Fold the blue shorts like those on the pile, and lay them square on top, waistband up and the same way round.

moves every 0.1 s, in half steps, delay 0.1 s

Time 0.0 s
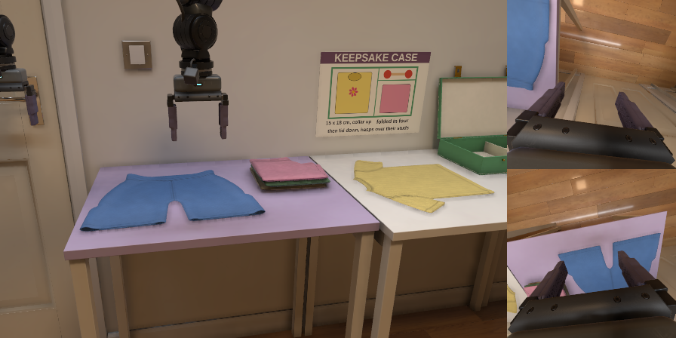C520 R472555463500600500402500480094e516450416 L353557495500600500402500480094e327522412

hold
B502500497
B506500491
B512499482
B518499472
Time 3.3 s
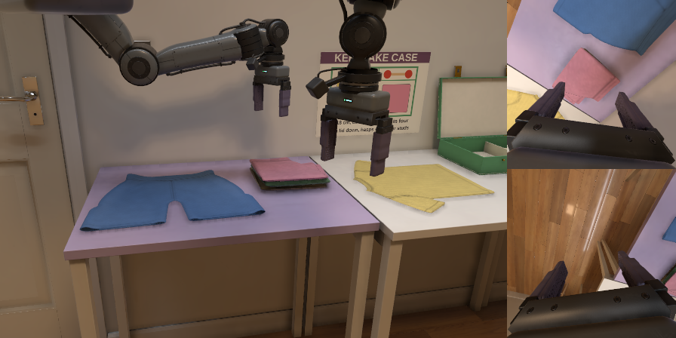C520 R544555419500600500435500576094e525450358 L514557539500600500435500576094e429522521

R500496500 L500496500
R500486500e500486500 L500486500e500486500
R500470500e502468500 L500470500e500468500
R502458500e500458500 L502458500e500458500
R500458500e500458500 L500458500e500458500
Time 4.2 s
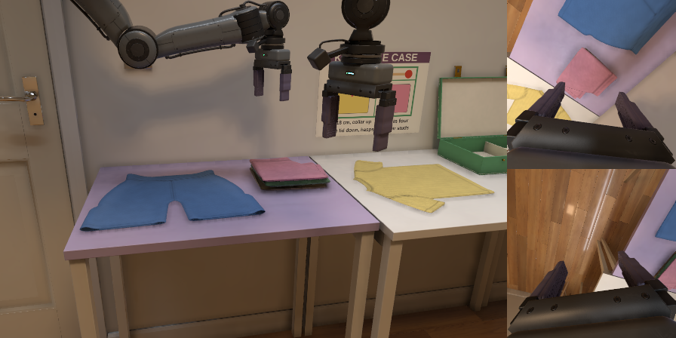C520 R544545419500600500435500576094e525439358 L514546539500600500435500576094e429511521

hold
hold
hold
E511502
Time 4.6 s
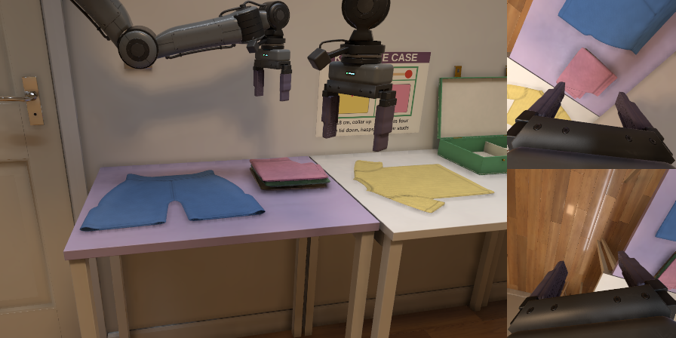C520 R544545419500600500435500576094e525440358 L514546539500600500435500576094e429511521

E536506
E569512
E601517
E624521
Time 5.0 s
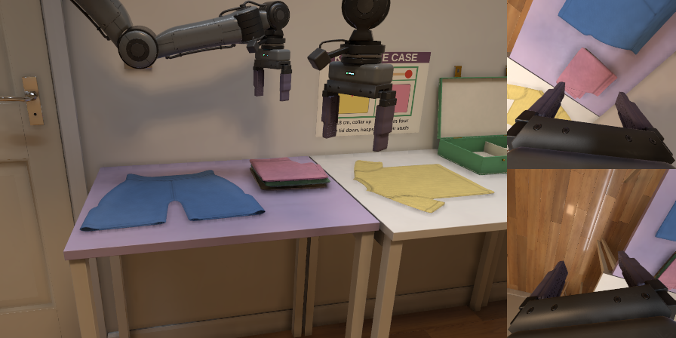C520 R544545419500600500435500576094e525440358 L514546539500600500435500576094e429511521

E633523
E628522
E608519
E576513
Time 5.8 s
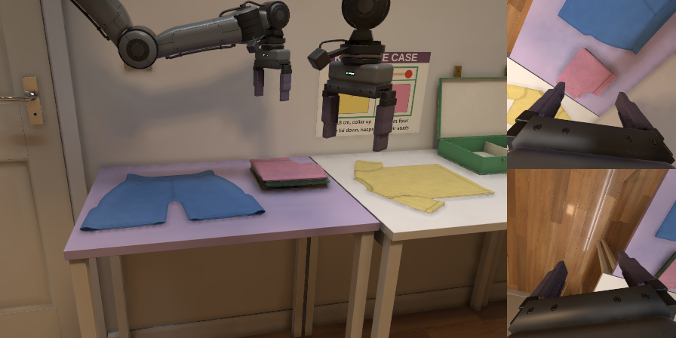C520 R544545419500600500435500576094e525440358 L514546539500600500435500576094e429511521

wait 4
R499504498
R499512494501498497500
R498522490503496497500
R492530488503496497500e487522486
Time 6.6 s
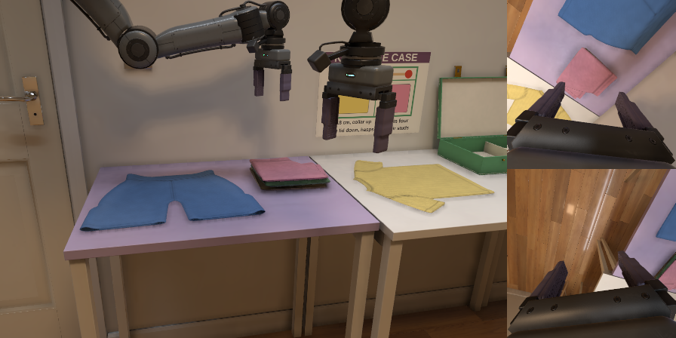C520 R544546418501600500434500575094e524441357 L515546539500600500435500576094e429511521

R491538484502494495500e484524483
R488548483504492494500e477536478
R480558485504490494500e470544476
R473564488503490492500e468556477
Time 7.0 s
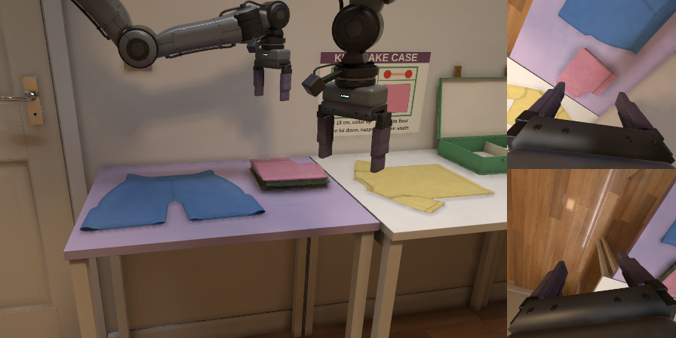C520 R542554415504600503431501572094e521447353 L515546539500600500435500576094e429511521

R463570497503488492500
R451576502501486493500
R441580509499484494500e462574489
R427582518499480494500e464572499
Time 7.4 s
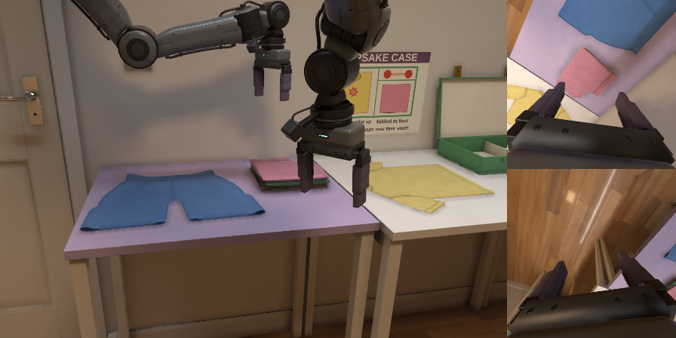C520 R534570414509599505424503565094e513461348 L515546539500600500435500576094e429511521

R417580531498478495500e460582505
R402576542496476495500e457588513
R391566555497472497500e458588523
R383558566495470498500e460588533
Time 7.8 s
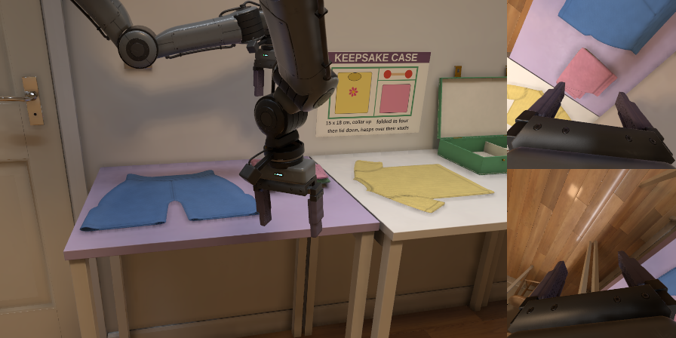C520 R516588420512599505415508552094e504479350 L514546539500600500435500576094e429511521

R376546575493466499500e461588546
R371534580492462501500e463584554
R370520581492460501500
R367508580492460501500
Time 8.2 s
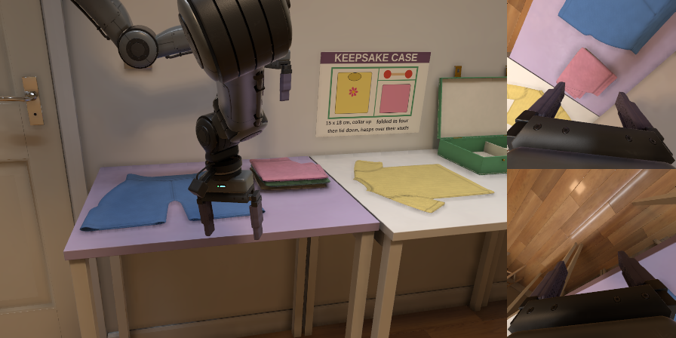C520 R488598436511599503404510527094e495499359 L514546539500600500435500576094e429511521

R361500576494462505500
R353492568494468507500
R350488556495476509500
R352482547498482510500
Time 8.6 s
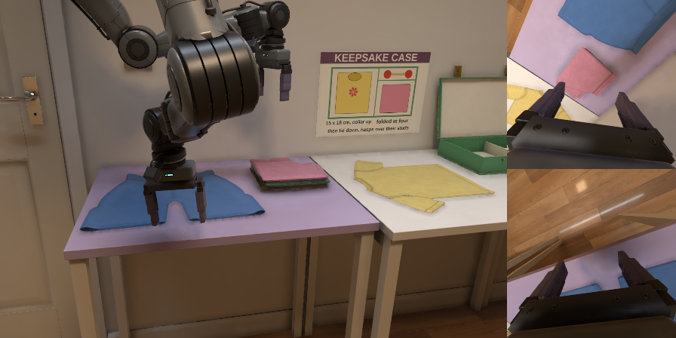C520 R457599452508600500400508499094e488514375 L515546539500600500435500576094e429511521

R364478539500486509500
R378474531499488507500 L500500500
R394474523500488504500
R410474519500488504500
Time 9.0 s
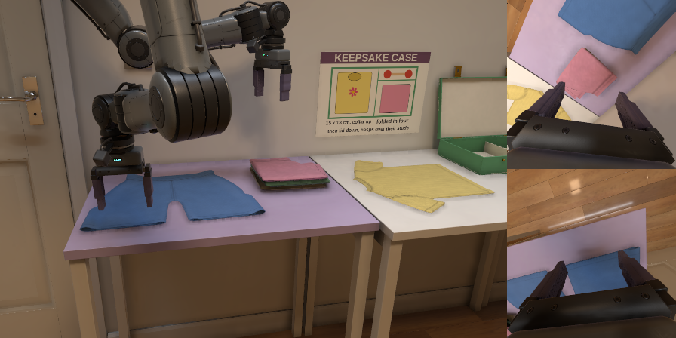C520 R427594461502600499401502487094e478523390 L514546539500600500435500576094e429511521

R428476515502488504500e474512536
R442478508501490502500e485508531
R459484505500494500500e489506525
R471488504501496502500
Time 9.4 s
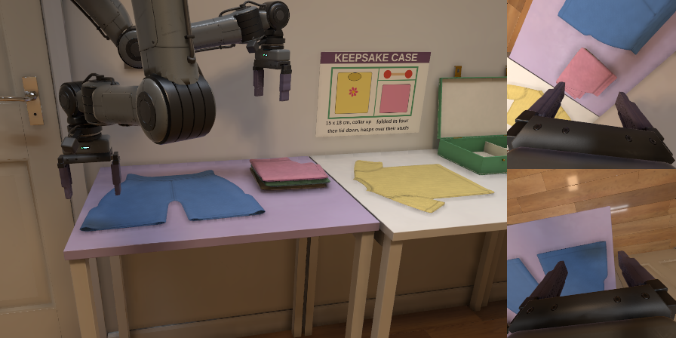C520 R410589464501600500402501478094e472526399 L514546539500600500435500576094e429511521

R486494502
hold
hold
L483502501500496500500
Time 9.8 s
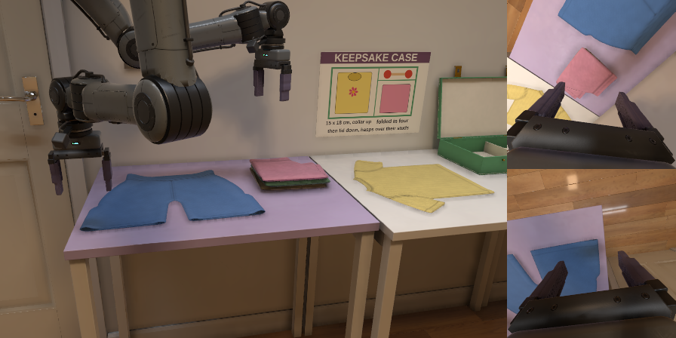C520 R406587464500600500403500476094e471527401 L514546539500600500435500576094e429511521

L467506500500490500500
L456510500500488500500
L454508501500488500500
L452510502500486500500
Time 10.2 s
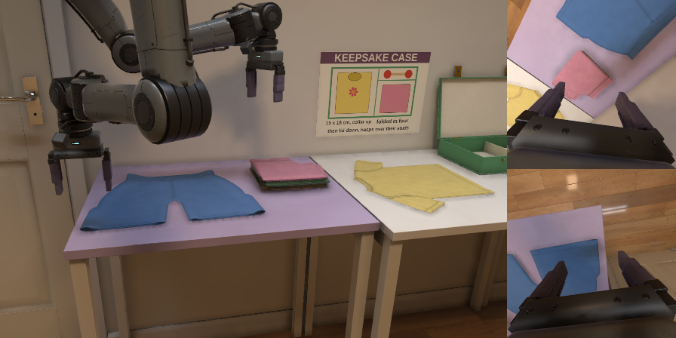C520 R406587464500600500403500476094e471527401 L508547539500600500430500572094e423515521

L448512501500486500500
L445514500498486501500
L444514501499484503500
L442516502501482502500
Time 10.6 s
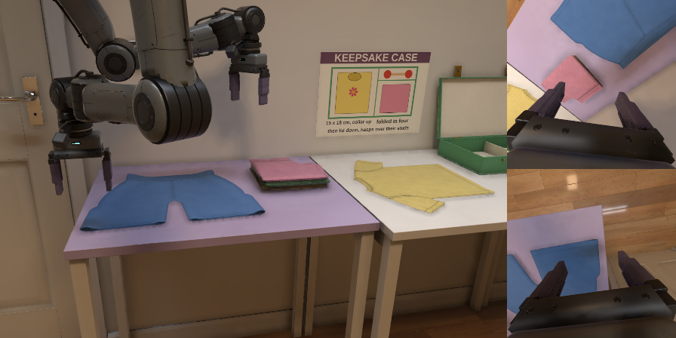C520 R406587464500600500403500476094e471527401 L497550539501600500423501564094e413520522

L440520503500482500500
L437522502500482500500
L435522503500480500500
L435524503500480500500
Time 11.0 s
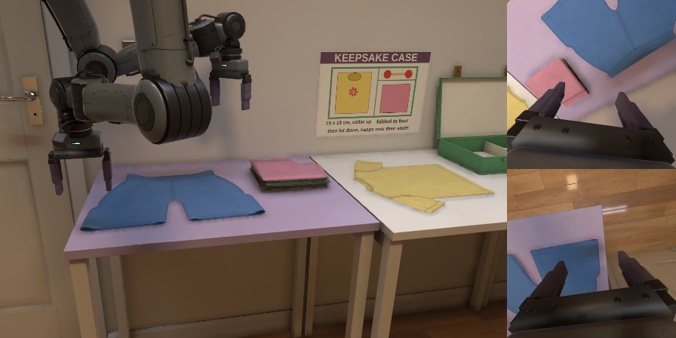C520 R406587464500600500403500476094e471527401 L484554539500600500415500553094e400524523

L435526501501480502500
L433528502499478503500
R500500500500500500494 L433530502498478501494
L433532502500478500500
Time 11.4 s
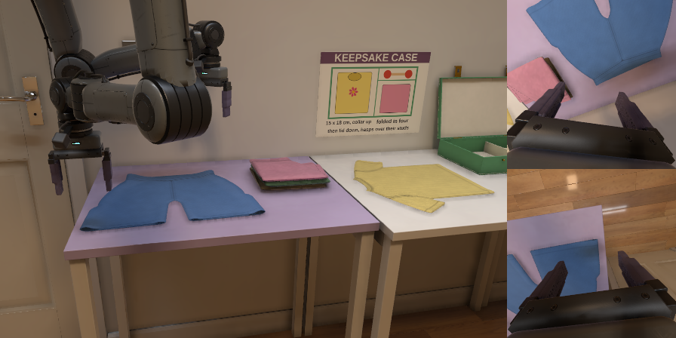C520 R406587464500600500403500476094e471527401 L467560540500600500407500536094e381527521

R500500500500500500488 L435532501500480500488
L435532503500480500500
R500500500500500500482 L435534503500478500482
R500504500 L435534501500478500500
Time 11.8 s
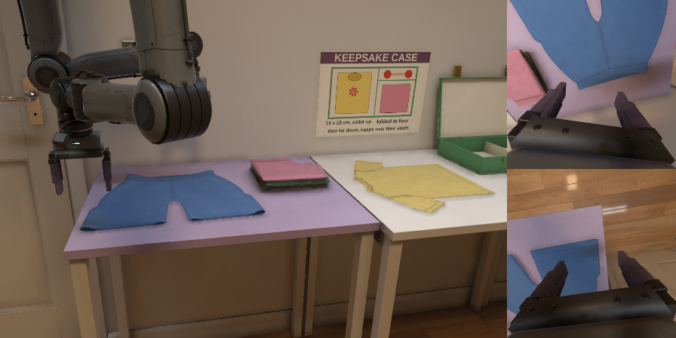C520 R406587464500600500403500476087e471527401 L454566540500600500403500523083e370527518

R500510500499498498494 L437534502501478502494
R500512500 L439534501501480502500
R500514500500500500495 L442536502500482500494
R499516498 L445538500500484500500
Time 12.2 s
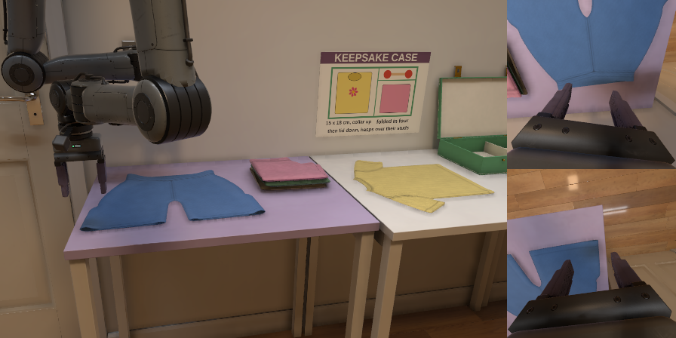C520 R406589464500600500403500475070e471527401 L440574540500600500400500506070e358525511

R502518499500500500494 L447538500500486500495
R501518502 L450538501502486499500
R500518500500500500494 L452540502502486499494
R499518498 L455540503501488502500
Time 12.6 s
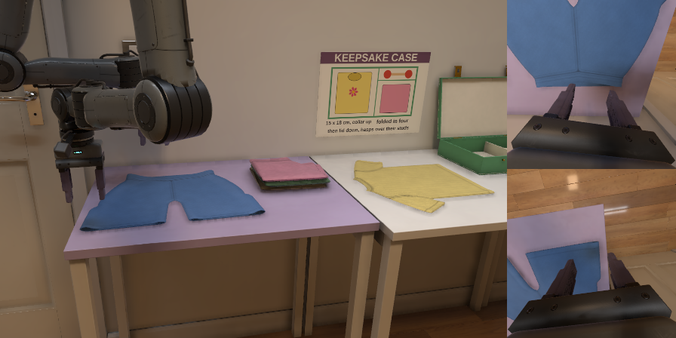C520 R406593464500600500403500476059e471527402 L428582540501600500400501494059e352523498

R502518499500500500494 L459540501501488502494
R501518502 L461538502500488500500
R500518500500500500494 L462538499500490500494
R500516500 L465536500502490499500
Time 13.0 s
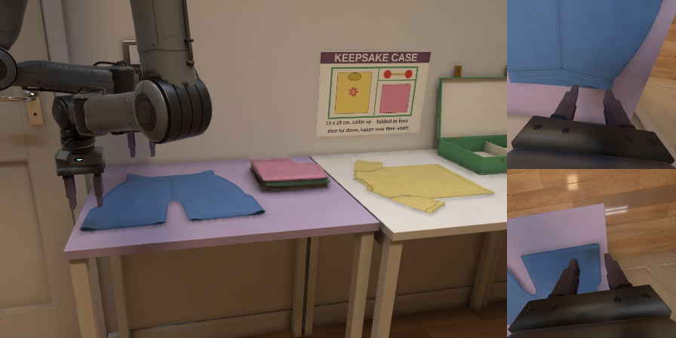C520 R406597464500600500403500476047e471527403 L419591540500600499401500485047e355521483

R500514500 L470532501501490502500
L483518501
L493504503e488496497
R500500500 Le477496502
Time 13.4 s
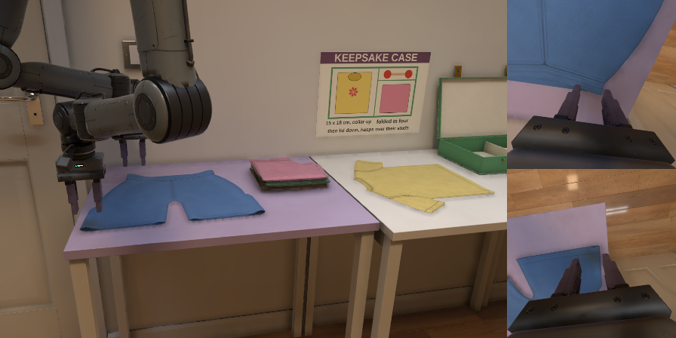C520 R406600464500600500403500476041e471527403 L413598540500600500402500479041e361520474

R499502498500500500494 L499500498500500500494e477498504
R500504500 L494508501500498500500e490496493
R500506500 L483520501500494500500e507494481
R500506500 L484518498
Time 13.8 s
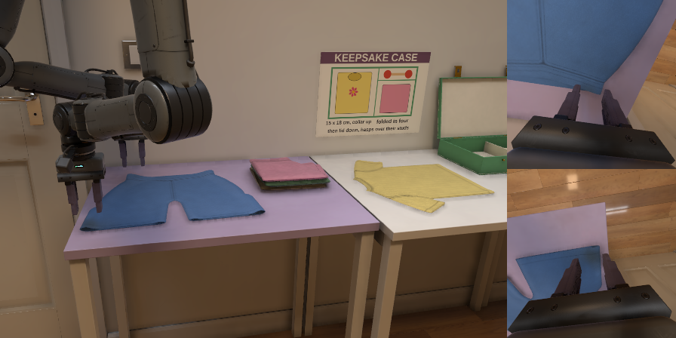C520 R406600464500600500403500476041e471527403 L412598540500600500402499478041e357519474

hold
L498500501
hold
hold
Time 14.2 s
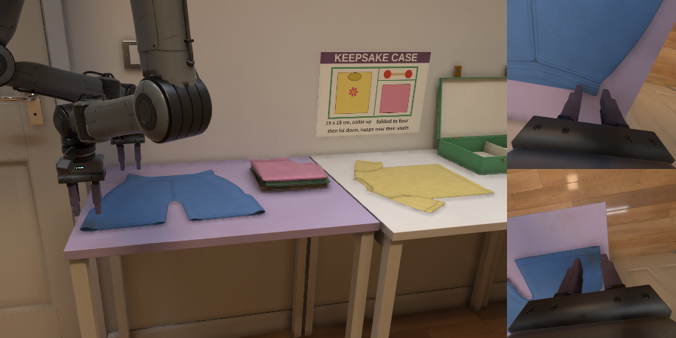C520 R406601464500600500403500476035e471527404 L410601540500600500403500476035e359518472

hold
R501506502 L503506501
R502512505 L503512503
R503514507 L503516503
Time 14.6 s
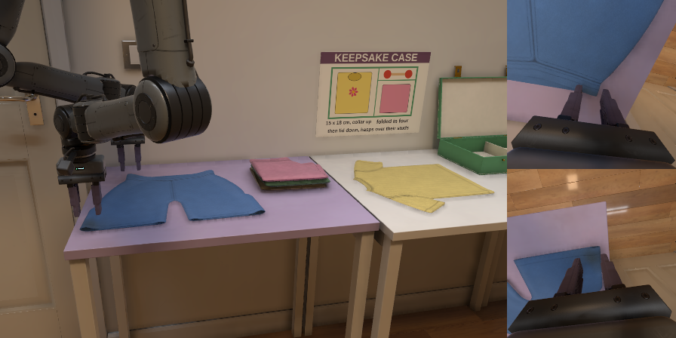C520 R406602464500600500403500476035e470527404 L410602540500600500403500476035e359518472

R503516507 L503516503502498499500
R502520505501500502500 L503518503
R502520504 L501520502e507504501
R503520501 L503520501e503504503
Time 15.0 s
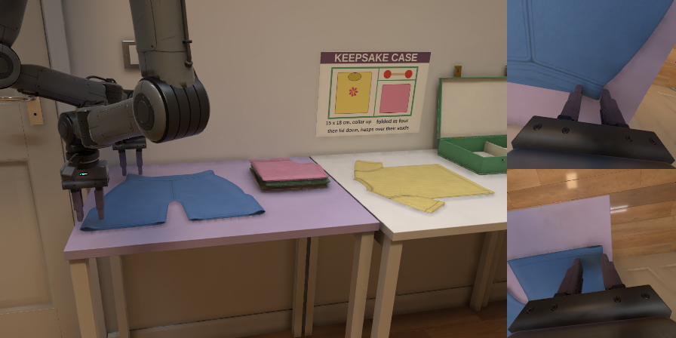C520 R407606466500600500403500476035e470527405 L411606541500600500403500475035e362519472

R501518502 L500518500e502502504
R502516499 L500516500e503502503
R500514500 L500514500e505502502
Le503500501
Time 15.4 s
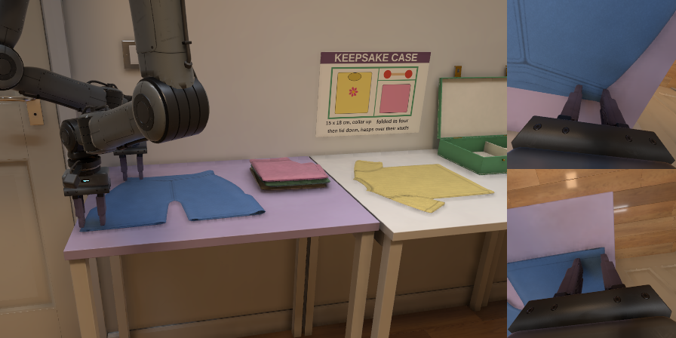C520 R407609466500600500403500476035e469527405 L411610541500600500403500475035e362520473

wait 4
R500502500 L500502500
R500504500
L500504500
R500504500
hold
hold
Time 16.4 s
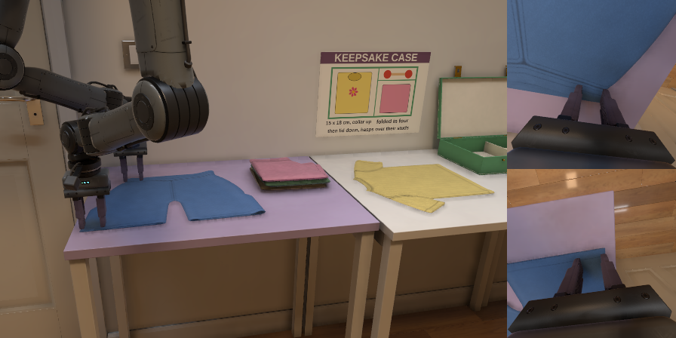C520 R407610466500600500403500476035e469527406 L411610541500600500403500475035e363520473

hold
hold
L500502500
hold
hold
L500504500
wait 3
R502502499500500500496 L503502501500500500496
R503504501
R505504502500500500492 L504504500500500500492
R507504501 L505504502
R507504501500500500490 L504504500500500500496
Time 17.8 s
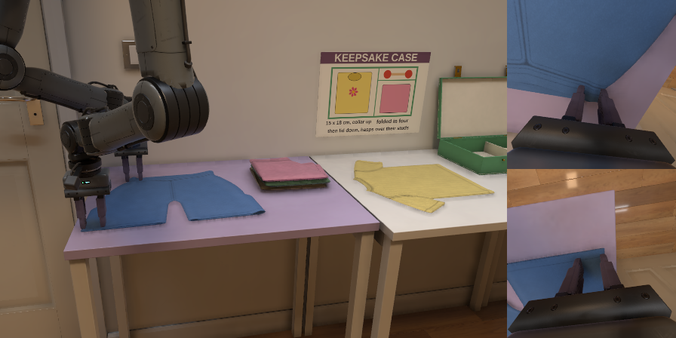C520 R408610466500600500403500476027e469527406 L411610541500600500403500475027e363520473

L504504500
R504504500500500500496 L504504500500500500496
R506504499 L507504501
R508504499500500500496 L504504500500500500496
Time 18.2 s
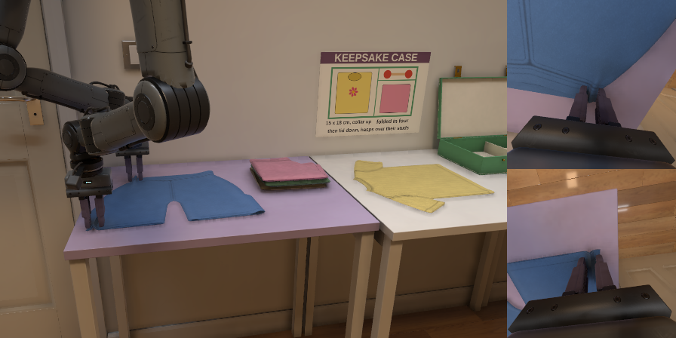C520 R408610467500600500403500476018e470527406 L412610541500600500403500475019e363520474

L504504500
R506506499500500500496 L504504500500500500495
R508506499
R508504499500500500497 L504506500500500500497
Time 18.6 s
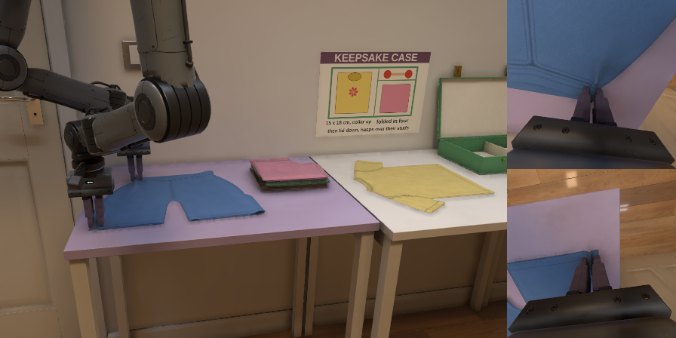C520 R409610467500600501403500476011e470527405 L413610542500600500403500475011e364520474

R509504500 L507504501
R508504499 L507504501
R508504499
R508506499 L505504502
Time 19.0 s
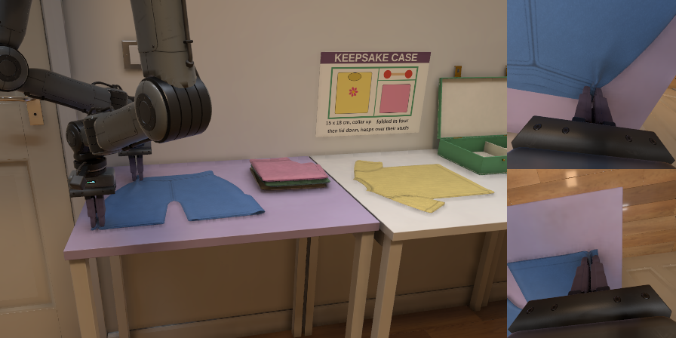C520 R410610467499600501403500476007e471527405 L414610542500600500403500475009e364521475

hold
hold
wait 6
Re505500506
Re515500519
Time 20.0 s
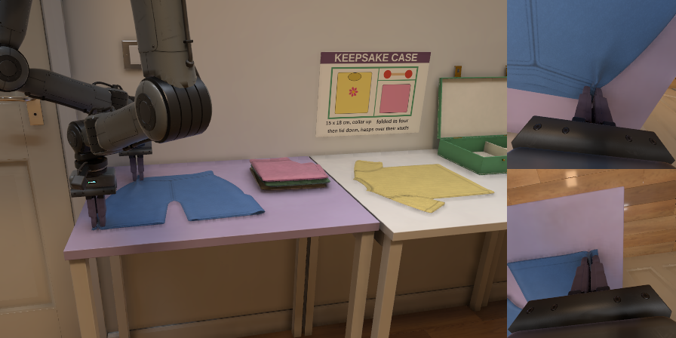C520 R410610467499600501403499476007e471527405 L414610542500600500403500475009e364521475

Re520500530
Re521500537
Re520498539
Re518496545
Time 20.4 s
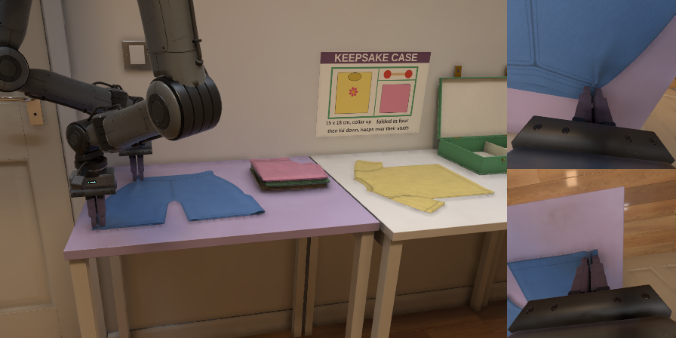C520 R410610467499600501403500476007e475527411 L414610542500600500403500475009e364521475

Re518494549
Re517492554
R504506498e516490561
Re517486567
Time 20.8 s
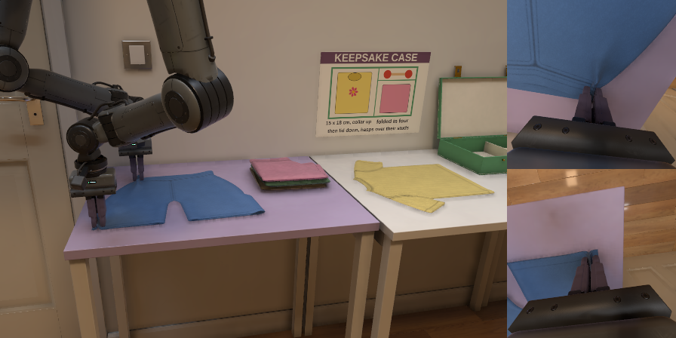C520 R410610467499600501403500475007e479526421 L414610542500600500403500475009e364521475

Re515482572
Re514478575
R504504498e511472578
R505496498e505478555 L502500499
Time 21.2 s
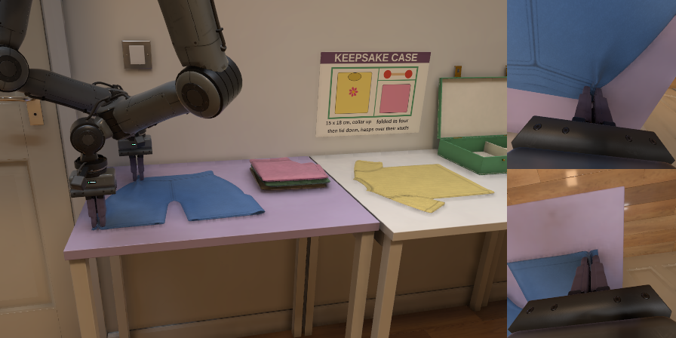C520 R410610467500600501403500475007e482522436 L414610542500600500403500475009e364521475

R506484499497502499500e500492520 L502494499
R504472498497502499495 L502488499
R504468500 L503484501
R507466501 L504482500
